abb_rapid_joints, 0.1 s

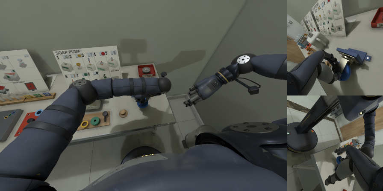R joints 26 112 -45 125 144 -58 -124, 311 -340 1004, 32 14 -94, -41 91 -1, 96, tips 15 -8 124, 24 102 125, 6 102 126, -10 40 66, -22 39 60. L joints 76 -13 -98 81 57 -115 145, 439 -103 902, 0 0 -100, -62 -79 0, 27, tips 15 -24 124, 24 -66 126, 6 -66 126, -10 -40 66, -21 -39 59. Torso joints 715. Base. Head -16 55. Camera 119 -20 1415, 55 -16 -82, -27 -96 0
T_ROB_R: MoveAbsJ [26.5,112.1,-45.2,125.3,143.7,-57.9,-123.6], vmax, fine, tool0;
T_ROB_R: g_MoveTo 95.5;
T_ROB_R: Set_thumb [15.3,-8.4,124.1];
T_ROB_R: Set_index [23.9,102.3,125.4];
T_ROB_R: Set_middle [6.4,101.9,125.6];
T_ROB_R: Set_ring [-9.8,40.0,66.1];
T_ROB_R: Set_little [-21.6,38.8,59.6];
T_ROB_L: MoveAbsJ [76.4,-13.1,-98.2,81.5,57.2,-114.5,144.7], vmax, fine, tool0;
T_ROB_L: g_MoveTo 27.1;
T_ROB_L: Set_thumb [15.4,-24.4,124.4];
T_ROB_L: Set_index [23.7,-66.4,125.7];
T_ROB_L: Set_middle [6.5,-66.5,125.8];
T_ROB_L: Set_ring [-9.6,-40.3,65.9];
T_ROB_L: Set_little [-21.0,-39.5,59.1];
Set_torso [714.9];
Set_base [0.0,0.0,0.0];
Set_head [-15.8,55.1];

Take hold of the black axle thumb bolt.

T_ROB_R: MoveAbsJ [26.5,112.1,-45.3,125.3,143.8,-57.9,-123.6], vmax, fine, tool0;
T_ROB_R: g_MoveTo 95.2;
T_ROB_R: Set_thumb [15.3,-8.6,124.5];
T_ROB_R: Set_index [23.7,101.5,125.5];
T_ROB_R: Set_middle [6.3,102.1,125.6];
T_ROB_R: Set_ring [-9.8,40.0,66.2];
T_ROB_R: Set_little [-20.6,38.7,59.7];
T_ROB_L: MoveAbsJ [77.2,-12.0,-99.2,84.5,55.9,-112.7,141.4], vmax, fine, tool0;
T_ROB_L: g_MoveTo 12.3;
T_ROB_L: Set_thumb [15.4,-30.4,123.4];
T_ROB_L: Set_index [23.5,-63.4,125.4];
T_ROB_L: Set_middle [6.5,-63.5,124.8];
T_ROB_L: Set_ring [-9.6,-40.2,65.7];
T_ROB_L: Set_little [-20.8,-39.5,59.2];
Set_base [0.1,0.0,0.0];
